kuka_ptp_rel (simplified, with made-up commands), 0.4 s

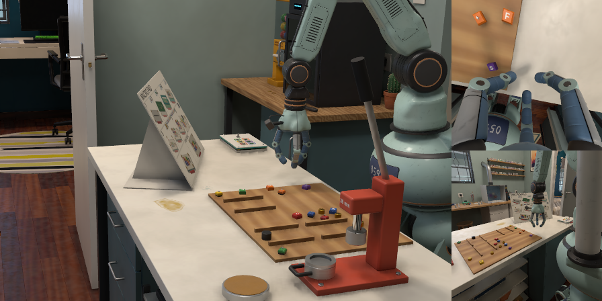R joints 12 22 135 3 17 90, 316 -74 70, -1 -1 -100, -24 -97 1, 35, tips 0 -29 147, 21 12 147, -21 12 147. Torso joints 285. Base. Camera 1094 1587 590, -32 -91 -26, -95 32 2

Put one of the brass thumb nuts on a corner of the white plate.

PTP_REL {A1 -17.48, A2 -0.78, A3 1.82, A4 -8.37, A5 -1.16, A6 2.02}
GRIP(24.4)
SET_thumb({thumb_x 0.0, thumb_y 1.2, thumb_z -1.4})
SET_index({index_x -3.7, index_y -2.3, index_z -2.0})
SET_middle({middle_x 3.0, middle_y -2.3, middle_z -2.0})
